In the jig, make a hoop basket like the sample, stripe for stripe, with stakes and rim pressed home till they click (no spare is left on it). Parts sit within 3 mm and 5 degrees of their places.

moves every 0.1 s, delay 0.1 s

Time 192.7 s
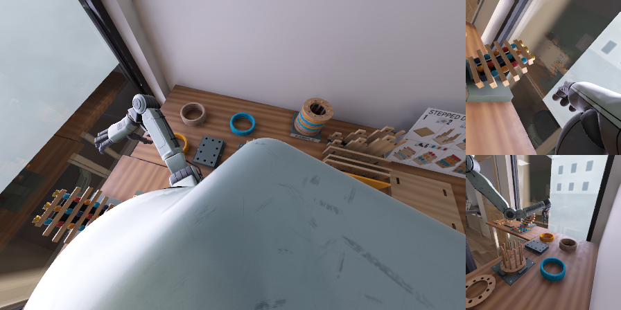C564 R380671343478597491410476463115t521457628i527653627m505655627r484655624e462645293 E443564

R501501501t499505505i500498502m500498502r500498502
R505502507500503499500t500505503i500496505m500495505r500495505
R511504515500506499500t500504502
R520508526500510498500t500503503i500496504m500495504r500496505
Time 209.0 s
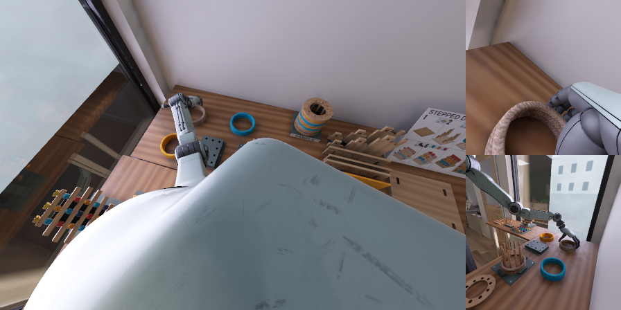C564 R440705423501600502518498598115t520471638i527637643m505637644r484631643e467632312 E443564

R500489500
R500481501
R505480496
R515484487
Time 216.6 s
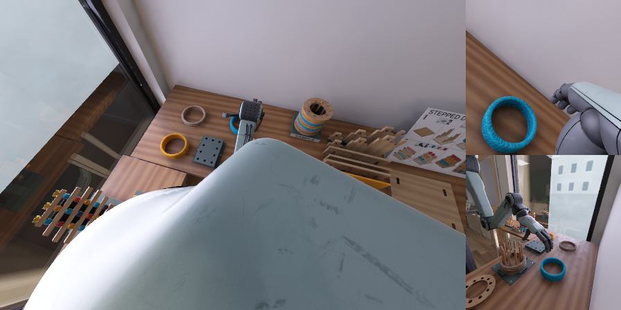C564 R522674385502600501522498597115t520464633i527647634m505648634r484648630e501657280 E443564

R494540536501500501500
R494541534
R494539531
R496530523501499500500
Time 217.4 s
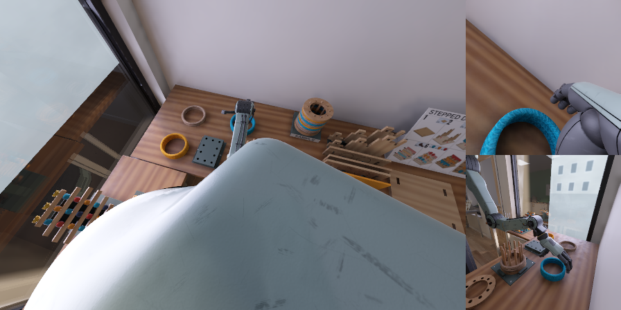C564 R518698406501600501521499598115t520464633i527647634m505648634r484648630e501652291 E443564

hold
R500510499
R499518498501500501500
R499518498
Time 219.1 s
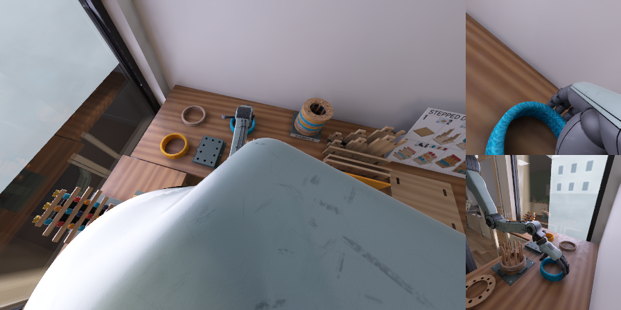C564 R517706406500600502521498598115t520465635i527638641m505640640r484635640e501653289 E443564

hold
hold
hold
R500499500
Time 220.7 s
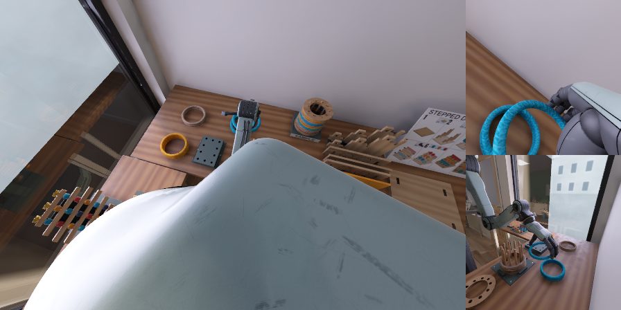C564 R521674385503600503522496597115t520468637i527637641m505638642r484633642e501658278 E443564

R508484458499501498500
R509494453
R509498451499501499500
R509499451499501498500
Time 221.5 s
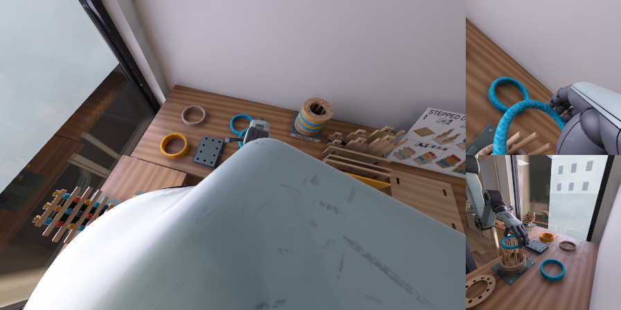C564 R529667347507600503524495597115t520468637i527636642m505638642r484633642e496664250 E443564

R501506493
Ri500499501
hold
hold
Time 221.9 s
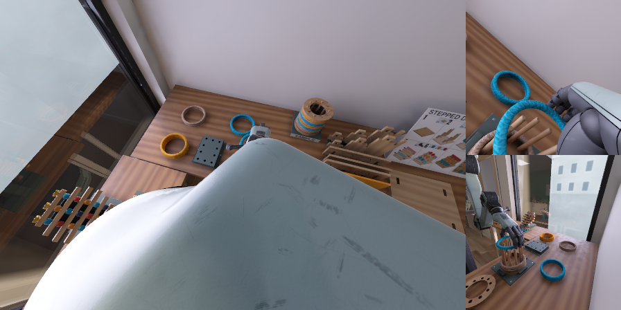C564 R529669344508600503525496597115t520468637i527636642m505638642r484633642e496664248 E443564

R501507500499500498500i500498501m500500501
R501514500498500497500
R500514500r500499500
R500512500500500499500t500501501
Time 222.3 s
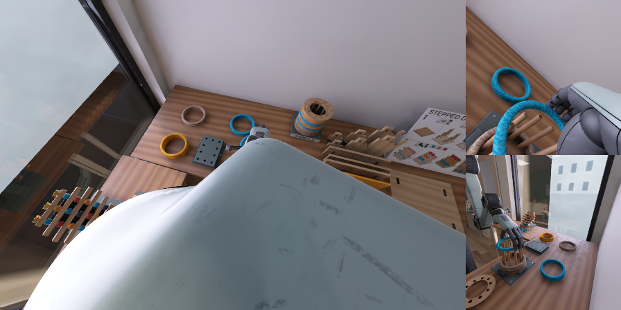C564 R530673344510599501524497597115t520468637i528636642m505638643r484633642e495664247 E443564

R500515500m500499500
R500519500
R500520500t500501500i500498501
R500519500
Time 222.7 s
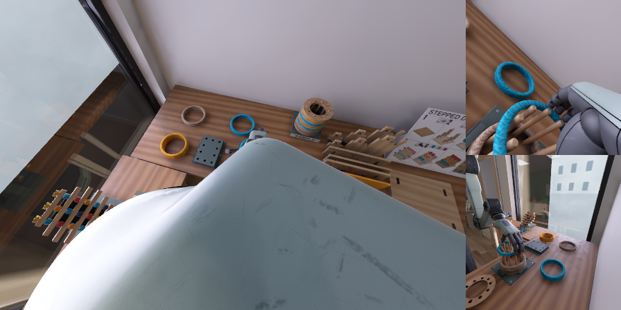C564 R530680344511599501524497597115t520469637i528636642m505637643r484632642e493664242 E443564

R499512499
hold
R500499500
hold
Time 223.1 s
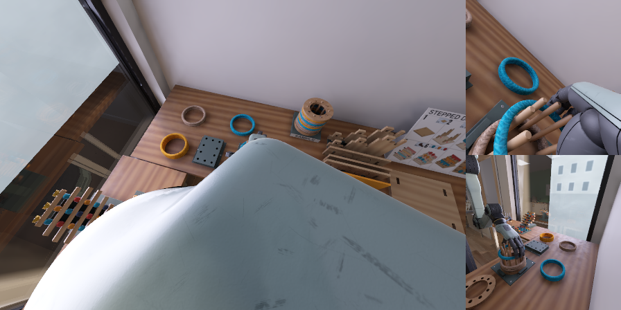C564 R530684344511599501524497597115t520470637i528636643m505637643r484632642e492664241 E443564

Rr500499501
R500500500
hold
R500499500i500501500r500501499
Rt500499500m500501500
Rt500498499i500501499m500501499r500502498
Rt500498499i500501499m500502499r500502499
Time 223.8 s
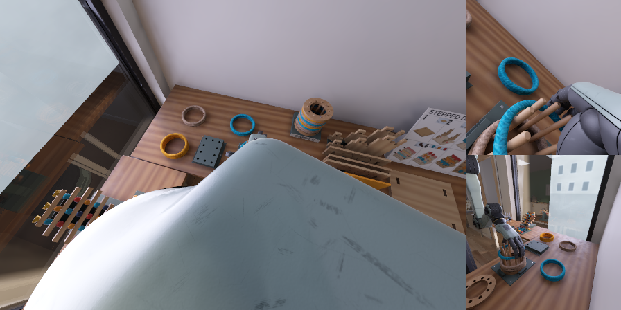C564 R530684344511599501524497597115t520469637i528637643m505637643r484632642e492664241 E443564

Rt500496498i500505496m500505496r500506497
Rt500494494i500510492m500509493r500512492
Rt500497496m500508493r500510492
Rt500499498r500508493
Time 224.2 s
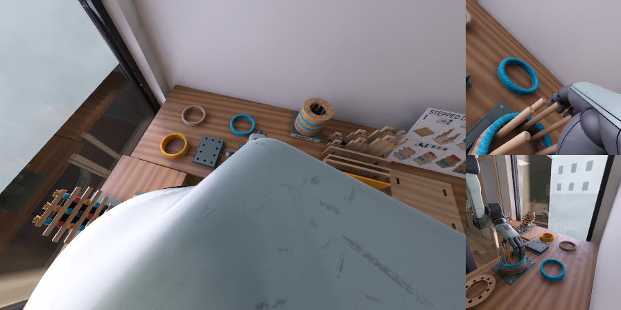C564 R530684344511599501524497597115t520463633i528643637m505644637r484640637e492664241 E443564

Rt500502502r500506495
Rt500500502m500501500
Rt500500501
R500496500
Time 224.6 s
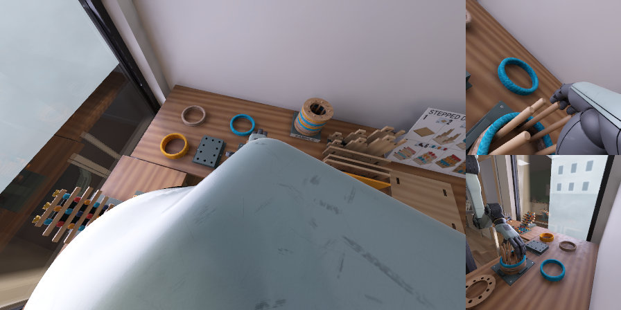C564 R530684344511599501524496597115t520464634i528647634m505647634r484648630e492664241 E443564

R500492500
R500484500
R500476500
R500473500
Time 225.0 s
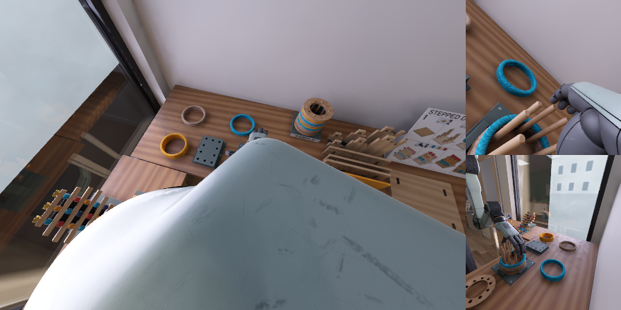C564 R530679344511599501524496597115t520464634i528647634m505648635r484648630e494664244 E443564

R500476500
R490486502
R473499506500499501500
R460509508
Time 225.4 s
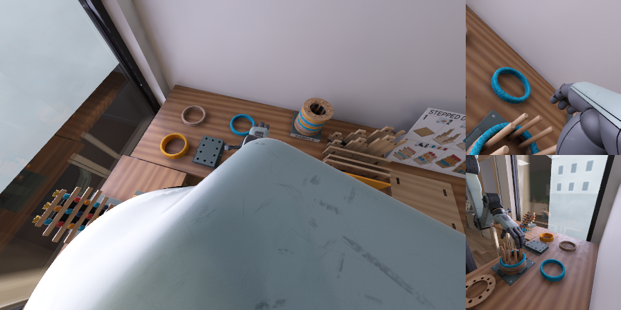C564 R526671345511599501524496597115t520464634i528647634m505648635r484648630e494664247 E443564

R453513509500499501500
R452513510500499502500
R452513510
R452512510500499502500
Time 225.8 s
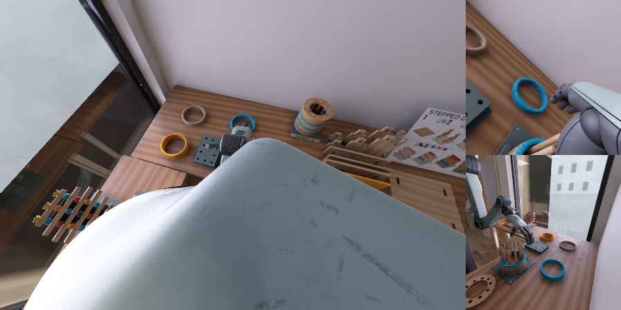C564 R506676349509600501523497597115t520464634i528647634m505648635r484648630e493664245 E443564

R451512510
R451513510500499502500
R451513510501499503500
R451512511
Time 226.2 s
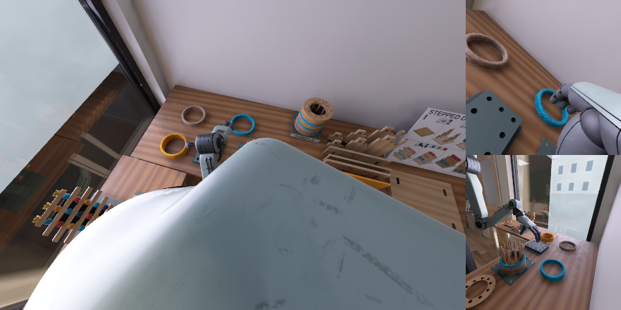C564 R484682354508600501522497597115t520464634i528647634m505648635r484648630e492664248 E443564

R452512511500499502500
R451513510500499502500
R451512510500499503500
R452512510
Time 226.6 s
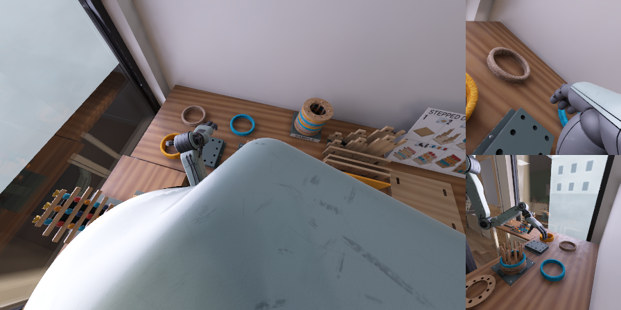C564 R462687358506600501522497598115t520464634i528647634m505648635r484648630e487663255 E443564

R452512510500499502500
R452512511
R451512511501499502500
R452512510501499503500
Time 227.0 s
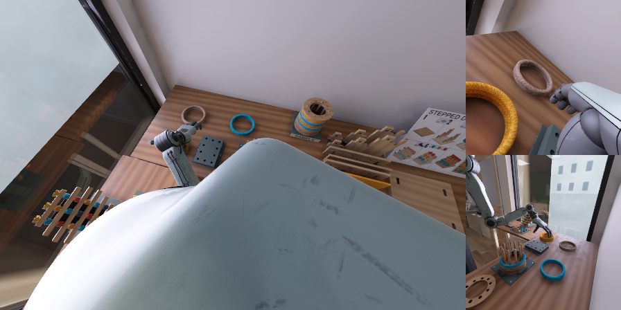C564 R440693363504600501521498598115t520464634i528647634m505648635r484648630e479661263 E443564

R454512509
R462509508
R474506506500500502500
R486503504
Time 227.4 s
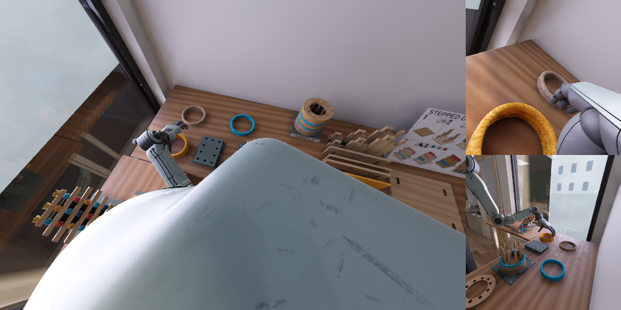C564 R421698366502600502520498598115t520464634i528647634m505648635r484648630e471658270 E443564

R495501501
hold
hold
hold
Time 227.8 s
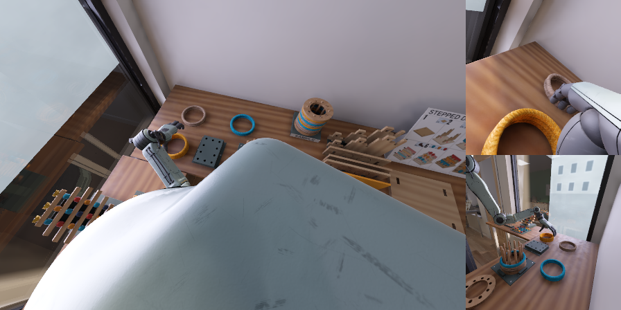C564 R418698367500600502520498598115t520464634i528647634m505648635r484648630e470658270 E443564

R500508500
R501516500
R501517500
R500513500
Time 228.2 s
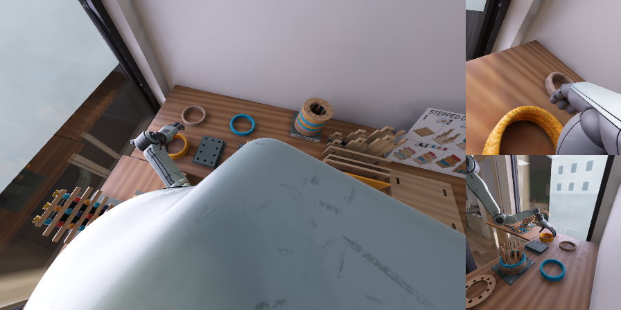C564 R419703367500600502520498598115t520464634i528647634m505648635r484648630e471658270 E443564

R500507500
hold
hold
Rt500504503i500497503m500496503r500497503
Rt500508505i500493506m500493506r500493506
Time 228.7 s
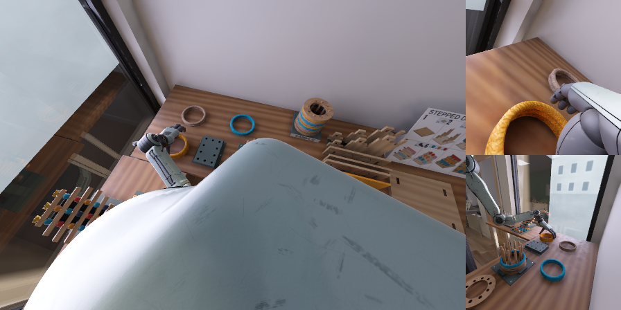C564 R419705367500600502520498598115t520464634i528647634m505648635r484648630e471658269 E443564

Rt500511507i500490508m500490508r500490508
Rt500501501i500489508m500489508r500489508
Rt500496497i500488507m500489507r500489507
Rt500497497i500497501m500500499r500494503
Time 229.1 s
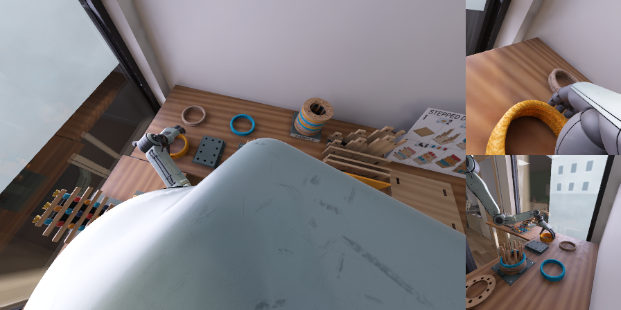C564 R419705367500600502520498598115t520468637i528639642m505638643r484637639e471658270 E443564

Rt500501500
Rt500505503i500499500m500502499r500499501
Rm500499501r500498502
hold
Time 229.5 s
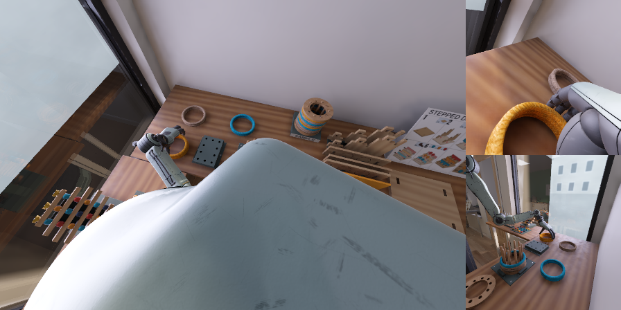C564 R419705367500600502520498598115t520467636i528636643m505637643r484632642e471658269 E443564

hold
hold
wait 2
R500498500
R500495500
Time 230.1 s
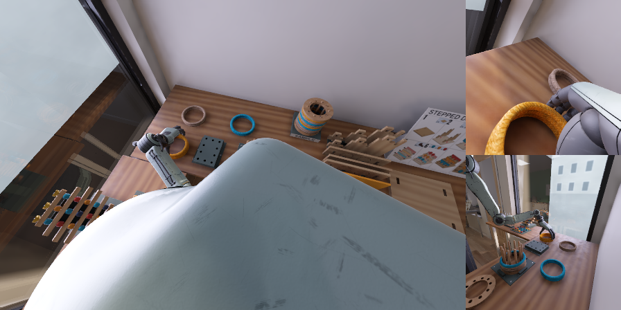C564 R419705367500600502520498598115t520469637i528636643m505636644r484631643e471658269 E443564

R500489500
R499482500
R509479498
R526481495500500499500
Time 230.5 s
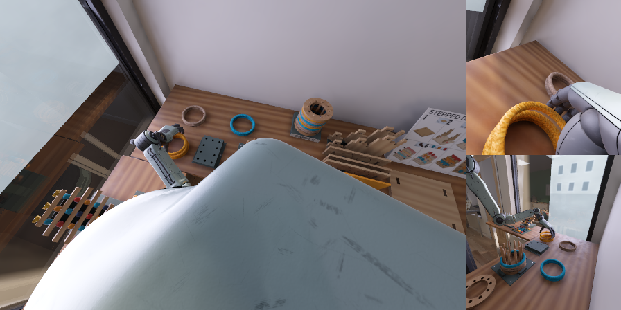C564 R420698367500600502520498598115t520469637i528635643m505636644r484630643e472658269 E443564

R540483492i499496501m500499500r500499500
R547482491500500499500
R549481490500501499500
R548481490
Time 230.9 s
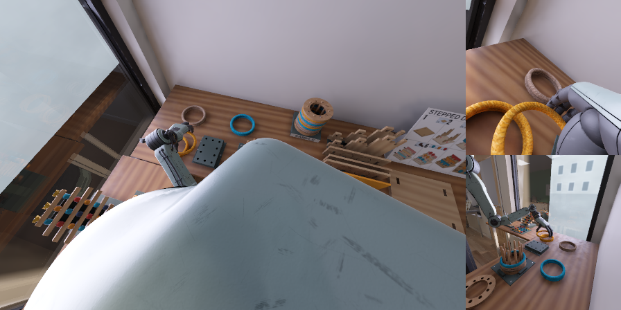C564 R440690363501600502520498598115t520469637i527634643m505635644r484629643e480661262 E443564

R547482490500501498500
R548482490
R548482490
R548481490499501498500
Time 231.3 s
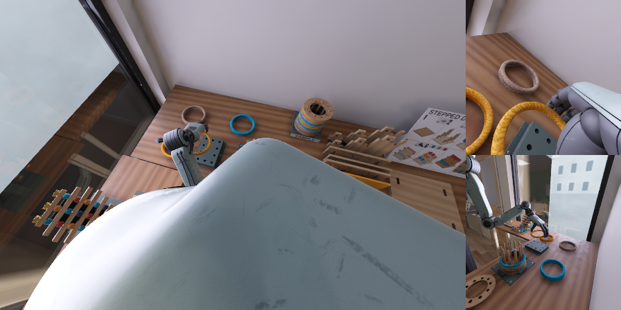C564 R461682358502600503521497598115t520469637i527634643m505635644r484629643e488663255 E443564

R548481490
R548482490500501498500
R548482491
R549482490500501498500
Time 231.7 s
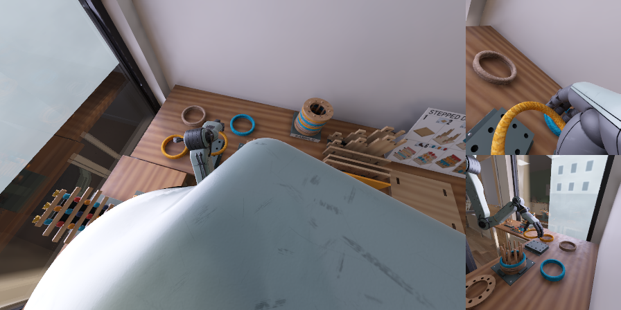C564 R483673354504600502522497597115t520469637i527633643m505635644r484629643e492664251 E443564

R550485490
R550490490500501498500
R550494490
R551496489500501498500
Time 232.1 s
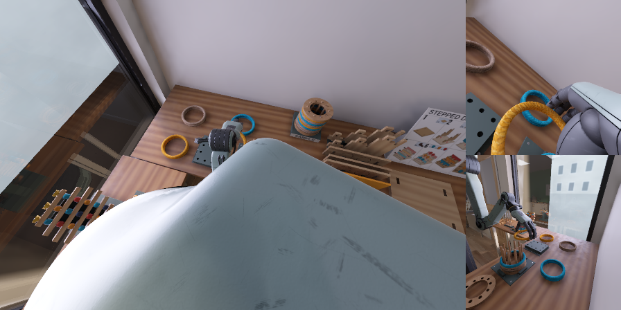C564 R505668350505600503523496597115t520469637i527633644m505635644r484629643e494664249 E443564

R551497489500501498500
R549497490
R540500492500501498500
R525505495t499501500i501499501
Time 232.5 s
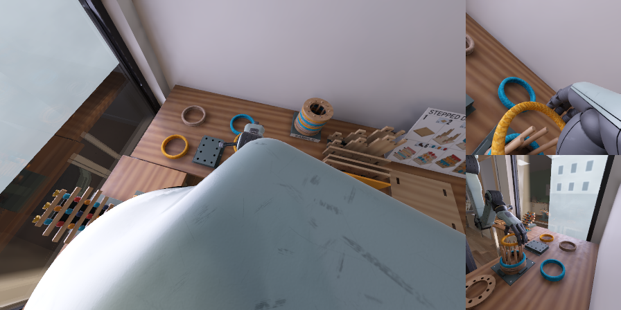C564 R526668345507600503524496597115t520469637i527633644m505635644r484629643e496664249 E443564

R511506498
R503502499
hold
hold
